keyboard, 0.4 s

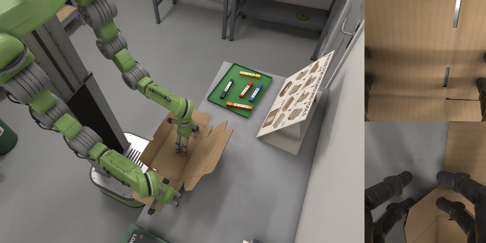R -137 1072 337, 21 97 13, -88 13 46, 26, tips 18 -21 146, 18 21 146, -18 21 146, -18 -21 147. L -66 1085 619, 1 100 0, 44 0 90, 126, tips 18 74 146, 18 -75 147, -18 -74 147, -18 74 146. Base. Camera 1900, -7 83 55, 100 9 0

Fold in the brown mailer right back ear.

R> a40 r21 w48 L> w1 x8
